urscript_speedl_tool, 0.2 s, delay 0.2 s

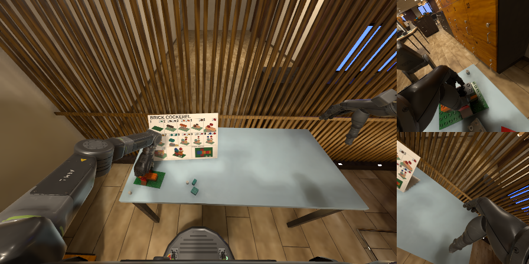R 467 316 323, 0 100 0, 0 0 100, 96, tips 15 -12 123, 21 106 124, 4 106 125, -13 107 122, -28 104 102. L -327 691 356, -28 96 -2, 18 7 98, 15, tips 15 -26 124, 15 -67 125, 7 -45 63, -10 -43 56, -22 -42 51. Base. Head 0 46. Camera 759, 0 72 69, 100 0 0

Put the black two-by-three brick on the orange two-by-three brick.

speedl(in_tool([-0.003, -0.001, 0.001, 0.00, 0.00, 0.00]), a=5) # right
rq_move(0) # right
set_thumb([0.000, 0.000, 0.000]) # right
set_index([0.000, 0.000, 0.000]) # right
set_middle([0.000, 0.000, 0.000]) # right
set_ring([0.000, 0.000, 0.000]) # right
set_little([0.000, 0.000, 0.000]) # right
speedl(in_tool([-0.010, 0.000, 0.012, -0.04, -0.05, 0.00]), a=5) # left
rq_move(255) # left
set_thumb([0.006, -0.079, -0.045]) # left
set_index([0.011, 0.070, -0.050]) # left
set_middle([0.000, 0.000, 0.000]) # left
set_ring([0.000, 0.000, 0.000]) # left
set_little([0.000, 0.000, 0.000]) # left
set_base([0.000, 0.000, 0.00])
set_head([0.00, 0.00])
